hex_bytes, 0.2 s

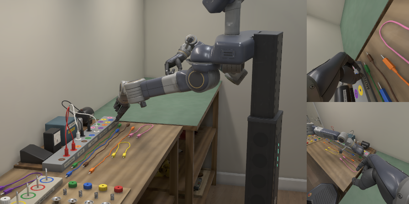R 103 440 2349, 6 82 -57, -99 0 -10, 14, tips 15 26 124, 15 66 125, 7 44 74, -10 40 66, -21 39 59. L -183 638 2260, -48 87 12, -24 0 -97, 0, tips 15 -35 125, 16 -58 126, 6 -43 74, -10 -40 66, -21 -39 60. Base. Camera 681, 0 24 97, 100 0 0

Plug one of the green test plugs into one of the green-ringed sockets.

800800800800800800DB38008008008008008008008008008008008008008008008387FB8A4800800800FE4800800800800800800800800800800800800800800800800800800
